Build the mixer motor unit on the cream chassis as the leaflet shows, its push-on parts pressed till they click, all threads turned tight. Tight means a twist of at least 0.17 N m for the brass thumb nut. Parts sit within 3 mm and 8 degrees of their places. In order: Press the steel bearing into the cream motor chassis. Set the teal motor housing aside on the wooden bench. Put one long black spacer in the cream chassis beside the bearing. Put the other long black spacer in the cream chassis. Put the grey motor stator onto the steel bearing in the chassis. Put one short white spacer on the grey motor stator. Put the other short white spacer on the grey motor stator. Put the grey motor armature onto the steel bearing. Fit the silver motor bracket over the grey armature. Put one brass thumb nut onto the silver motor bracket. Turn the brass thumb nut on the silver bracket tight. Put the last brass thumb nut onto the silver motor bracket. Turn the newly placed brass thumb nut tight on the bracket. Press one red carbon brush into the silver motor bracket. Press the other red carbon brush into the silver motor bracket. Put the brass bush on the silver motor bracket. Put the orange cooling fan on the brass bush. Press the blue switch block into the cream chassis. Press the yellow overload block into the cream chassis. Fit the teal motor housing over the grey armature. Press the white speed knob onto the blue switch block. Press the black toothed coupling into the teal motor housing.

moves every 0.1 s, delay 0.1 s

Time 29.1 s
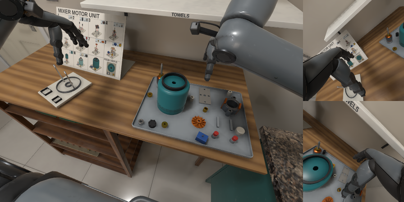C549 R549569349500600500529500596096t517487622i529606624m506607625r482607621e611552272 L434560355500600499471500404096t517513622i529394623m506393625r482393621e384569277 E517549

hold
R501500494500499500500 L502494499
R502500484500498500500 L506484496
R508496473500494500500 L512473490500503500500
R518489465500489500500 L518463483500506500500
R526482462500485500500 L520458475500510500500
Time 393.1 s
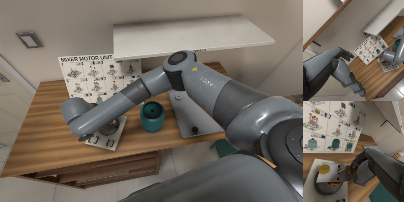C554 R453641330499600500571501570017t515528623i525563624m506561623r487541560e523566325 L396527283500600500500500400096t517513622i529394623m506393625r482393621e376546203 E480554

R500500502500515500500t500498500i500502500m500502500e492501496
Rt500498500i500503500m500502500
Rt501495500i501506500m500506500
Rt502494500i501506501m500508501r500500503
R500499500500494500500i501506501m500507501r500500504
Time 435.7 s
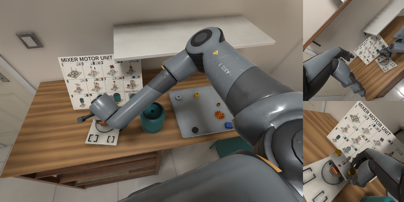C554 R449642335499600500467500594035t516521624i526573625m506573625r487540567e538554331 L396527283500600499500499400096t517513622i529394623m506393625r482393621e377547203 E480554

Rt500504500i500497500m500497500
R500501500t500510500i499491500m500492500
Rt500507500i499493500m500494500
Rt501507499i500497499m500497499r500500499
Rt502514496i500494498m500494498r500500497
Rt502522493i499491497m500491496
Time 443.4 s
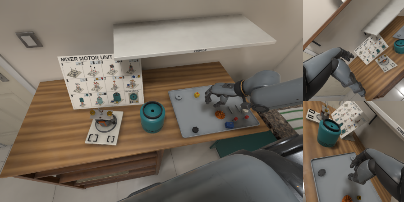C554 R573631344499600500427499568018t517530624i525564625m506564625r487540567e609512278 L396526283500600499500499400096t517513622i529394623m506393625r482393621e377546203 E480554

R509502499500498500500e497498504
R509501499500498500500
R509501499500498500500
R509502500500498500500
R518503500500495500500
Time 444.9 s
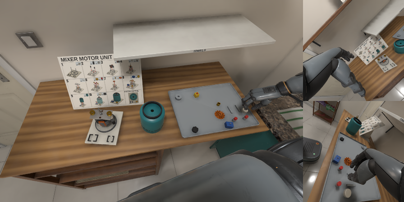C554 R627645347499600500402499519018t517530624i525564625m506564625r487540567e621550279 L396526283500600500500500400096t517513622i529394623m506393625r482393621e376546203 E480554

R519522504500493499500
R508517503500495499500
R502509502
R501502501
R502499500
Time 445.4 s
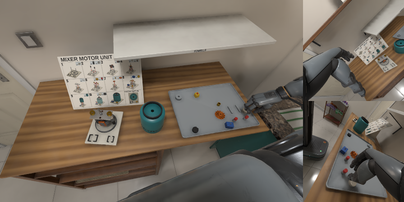C554 R635654347499600499400499509018t517530624i525564625m506564625r487540567e615571286 L396526283500600499500499400096t517513622i529394623m506393625r482393621e377546203 E480554

hold
hold
R500500500
hold
hold
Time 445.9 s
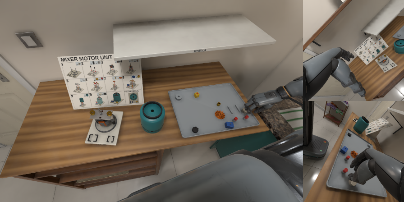C554 R635654347499600499400499509018t517530624i525564625m506564625r487540567e615571286 L396526283500600499500499400096t517513622i529394623m506393625r482393621e376546203 E480554

R496506495
R492512492501501499500
R492515492
R496514495
R498514498
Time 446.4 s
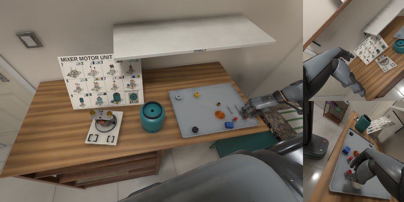C554 R633659345500600500401500510018t517530624i525564625m506564625r487540567e617569283 L396526283500600500500500400096t517513622i529394623m506393625r482393621e376546203 E480554

R499512500
R500507501
hold
R500500500
Rt500505500i500496500m500497500
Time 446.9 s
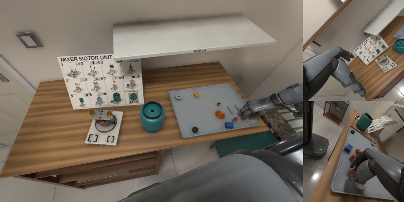C554 R633663345500600500401500510018t517530624i525564625m506564625r487540567e615573284 L396526283500600499500499400096t517513622i529394623m506393625r482393621e376546203 E480554

Rt500507500i499494500m500495500
Rt500507500i499494500m500495500
Rt500507500i499493500m500495500
Rt501506498i500497499m500498499
Rt502513495i500494497m500495497r500500498
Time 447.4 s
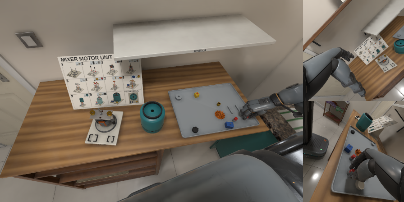C554 R633663345500600500401500510009t516534625i525559626m506560625r487540567e615573284 L396526283500600499500499400096t517513622i529394623m506393625r482393621e376546203 E480554

Rt503520492i499491496m500492496r500500497
Rt502521492i499489496m500491496
Rr500500497
Rt502519493r500500497
hold
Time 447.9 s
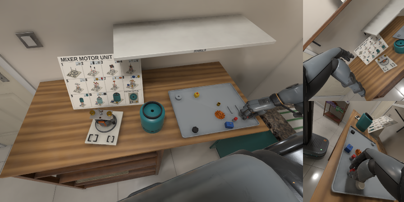C554 R633663345500600500401500510006t517537623i525559625m506560624r487540563e615573284 L396526283500600500500500400096t517513622i529394623m506393625r482393621e376546203 E480554

Rr500500497
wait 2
Rr500501498
hold
R499500500
Rt502519493m500491496r500501498
hold
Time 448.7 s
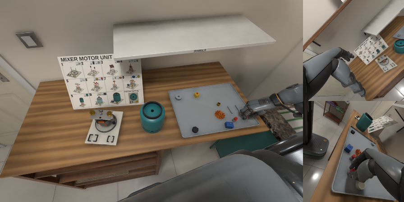C554 R632664345500600500401500510006t517537624i525559625m506560624r487541558e615573284 L396526283500600500500500400096t517513622i529394623m506393625r482393621e376546203 E480554

hold
R499490501
R498479501
R495466503500501501500
R489459505500502501500
R475462505500504500500
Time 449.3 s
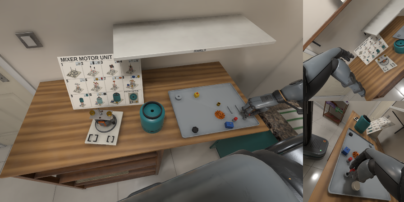C554 R631655345500600500401500510006t517537624i525559625m506560624r487542556e618565282 L396526283500600499500499400096t517513622i529394623m506393625r482393621e376546203 E480554

R460470504500506501500e504445493
R450480501500508501500
R446488499500509501500
R443495496500509501500
R444498496500509501500
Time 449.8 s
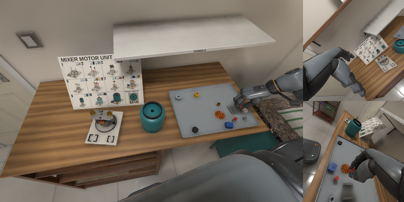C554 R611641347500600500402500522006t517537624i525559625m506560624r487542556e619538280 L396527283500600499500499400096t517513622i529394623m506393625r482393621e376546203 E480554

R445498496500509501500
R445495497500510501500
R445493499501512501500
R446491500501513501500
R447488500500513500500
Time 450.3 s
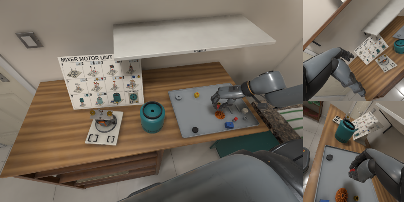C554 R581639345499600501408499540006t517537624i525559625m506560624r487542556e611521285 L396527283500600499500499400096t517513622i529394623m506393625r482393621e376546203 E480554

R450487501500513500500
R462490502501511500500
R476493502501507501500
R483495502500505501500
R486495501500505500500
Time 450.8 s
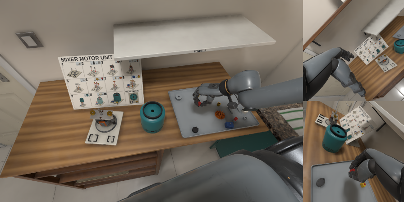C554 R558633346499600501419498558006t517537624i525559625m506560624r487542556e613520282 L396527283500600499500499400096t517513622i529394623m506393625r482393621e377546203 E480554

R485495501500505500500
R482494502500505500500
R473490503500508500500
R460485504501512500500
R451481505501514501500
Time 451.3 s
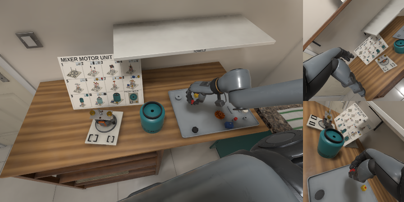C554 R548630346499600500425499567006t517537624i525559625m506560624r487542556e615525281 L396527283500600500500500400096t517513622i529394623m506393625r482393621e376546203 E480554

R447480505501513501500
R447482504500511500500e495531528
R447483502500508500500e489534533
R447484500501505500500e483534536
R447486499501504500500
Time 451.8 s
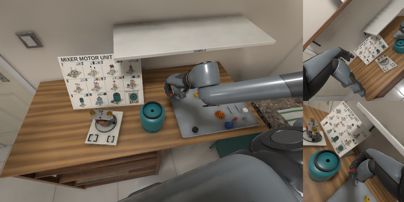C554 R520620348498600501441498581006t517537624i525559625m506560624r487542556e613540294 L396526283500600500500500400096t517513622i529394623m506393625r482393621e376546203 E480554

R447487498
R447488497500499500500
R446489496501496500500
R446489496501495500500
R446491495501494500500e457515529
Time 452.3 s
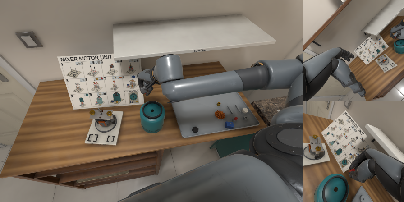C554 R492613346498600502442497582006t517537624i525559625m506560624r487542556e597557313 L396526283500600500500500400096t517513622i529394623m506393625r482393621e376546203 E480554

R446492493500492500500e454510526
R446496493500491501500e453510521
R446500493501491501500e453510517
R447506494501492501500e452511513
R448513495500493501500t501518493m500490495r500501500e453514508
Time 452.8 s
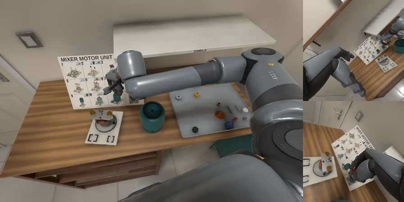C554 R463610343498600502431497573006t517537624i525559625m506560624r487542556e572564326 L396526283500600500500500400096t517513622i529394623m506393625r482393621e377546203 E480554

R454523496500494501500e459515503
R463532497501495501500e467516499
R476532499501497501500
R488526500
R497516501
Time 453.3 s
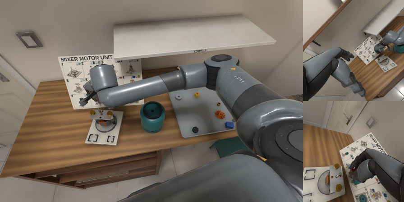C554 R440623340498600503424497565006t516537623i525559625m506559624r486543556e552571328 L396527283500600499500499400096t517513622i529394623m506393625r482393621e377546203 E480554

R500507500
R501502500500500501500
hold
hold
hold
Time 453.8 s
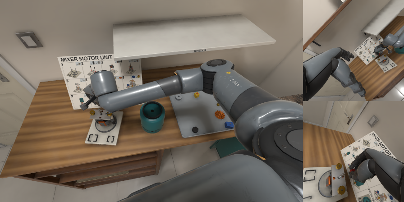C554 R439627341497600503424496565006t516537623i525559625m506559624r486543556e551574327 L396526283500600500500500400096t517513622i529394623m506393625r482393621e376546203 E480554

R501504499
R501510497
R501517497
R500520499
R500518500
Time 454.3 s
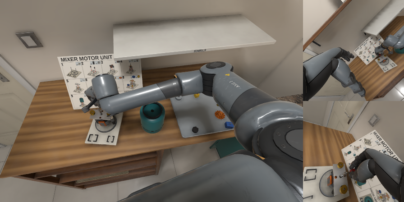C554 R439631340497600503424496565006t516537623i525559625m506559624r486543556e551576326 L396526283500600500500500400096t517513622i529394623m506393625r482393621e376546203 E480554

R500512500
R500506500
hold
hold
hold
hold
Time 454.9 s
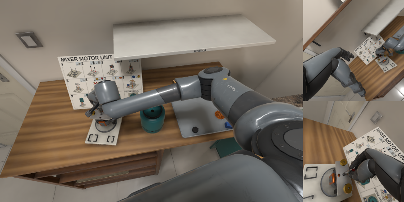C554 R439637340497600503424496565006t516537623i525559625m506559624r486543556e550579325 L396526283500600500500500400096t517513622i529394623m506393625r482393621e376546203 E480554

R501501500
R501504499
R500506499
R500506500
R500505500
R500505500
